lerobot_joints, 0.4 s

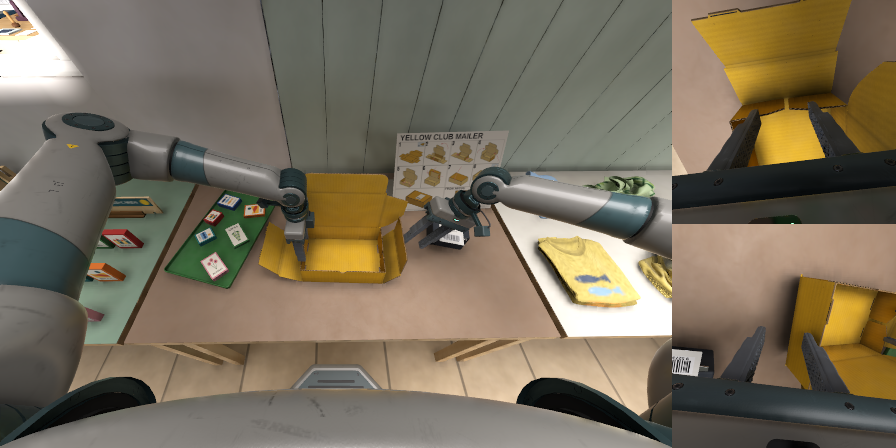R joints 67 60 -87 112 89 -59 49, 521 -239 941, 1 43 -90, 3 90 43, 54. L joints 86 27 -115 109 77 -67 -6, 522 104 905, 0 1 -100, 100 -2 0, 69. Torso joints 830. Base. Head 0 53. Camera 127 -2 1547, 60 0 -80, 0 -100 0
{"right_j1.pos": 67.3, "right_j2.pos": 59.7, "right_j3.pos": -87.4, "right_j4.pos": 111.9, "right_j5.pos": 89.3, "right_j6.pos": -58.6, "right_j7.pos": 49.2, "right_grip.pos": 42, "left_j1.pos": 86.1, "left_j2.pos": 26.8, "left_j3.pos": -114.5, "left_j4.pos": 108.9, "left_j5.pos": 77.1, "left_j6.pos": -66.9, "left_j7.pos": -5.8, "left_grip.pos": 54, "t1.pos": 829.7, "forward.pos": 0.0, "left.pos": 0.0, "turn_left.pos": 0.0, "pan.pos": 0.1, "tilt.pos": 52.8}

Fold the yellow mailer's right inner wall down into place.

{"right_j1.pos": 65.0, "right_j2.pos": 52.2, "right_j3.pos": -87.8, "right_j4.pos": 111.5, "right_j5.pos": 87.0, "right_j6.pos": -52.0, "right_j7.pos": 54.9, "right_grip.pos": 42, "left_j1.pos": 85.4, "left_j2.pos": 26.6, "left_j3.pos": -114.8, "left_j4.pos": 108.2, "left_j5.pos": 76.4, "left_j6.pos": -66.3, "left_j7.pos": -5.8, "left_grip.pos": 55, "t1.pos": 828.9, "forward.pos": 0.0, "left.pos": 0.1, "turn_left.pos": 0.0, "pan.pos": 0.2, "tilt.pos": 52.8}
